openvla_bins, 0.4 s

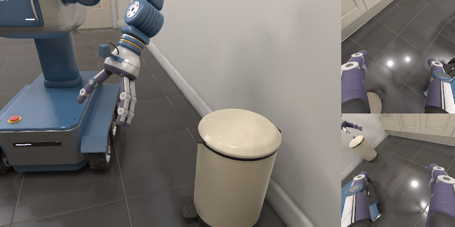R -813 -19 524, 78 62 4, -49 66 -57, 126, tips 0 -75 146, 12 74 147, -12 74 147. L -160 -13 612, -42 91 -3, -80 -35 49, 126, tips 0 75 145, 12 -74 147, -12 -74 147. Camera 814, 1 -86 -51

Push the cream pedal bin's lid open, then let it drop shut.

128 128 128 128 128 128 255 128 128 128 128 128 128 128 128 128 141 142 149 147 110 96 255 128 128 128 128 128 128 128 128 128
